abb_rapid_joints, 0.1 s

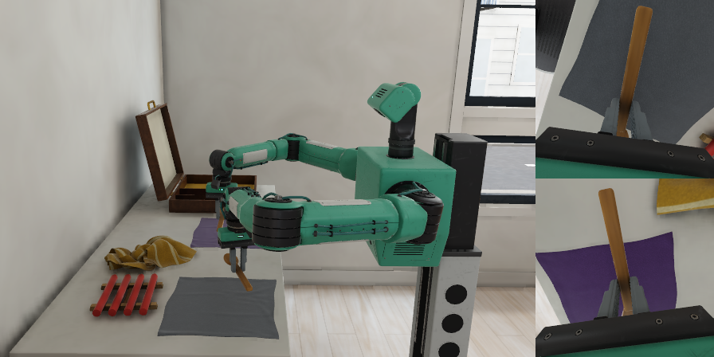R joints 94 52 -93 99 -88 89 -43, 605 -299 106, 1 1 -100, 100 0 1, 17. L joints 98 30 -101 109 94 -81 6, 527 77 79, 1 0 -100, 95 31 0, 17. Torso joints 581. Base. Camera 465 1367 686, -2 -97 -25, -100 1 2
T_ROB_R: MoveAbsJ [93.6,52.5,-92.6,99.2,-88.0,89.1,-43.4], vmax, fine, tool0;
T_ROB_R: g_MoveTo 17.0;
T_ROB_L: MoveAbsJ [97.7,29.9,-101.1,108.7,93.6,-80.6,5.6], vmax, fine, tool0;
T_ROB_L: g_MoveTo 17.1;
Set_torso [581.2];
Set_base [0.0,0.0,0.0];

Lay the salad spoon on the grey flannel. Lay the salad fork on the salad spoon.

T_ROB_R: MoveAbsJ [93.7,52.2,-92.3,103.3,-87.7,89.3,-39.0], vmax, fine, tool0;
T_ROB_R: g_MoveTo 12.1;
T_ROB_L: MoveAbsJ [98.2,33.7,-101.6,110.6,93.6,-80.6,-4.4], vmax, fine, tool0;
T_ROB_L: g_MoveTo 13.5;
Set_torso [579.4];
Set_base [0.1,-0.1,0.0];
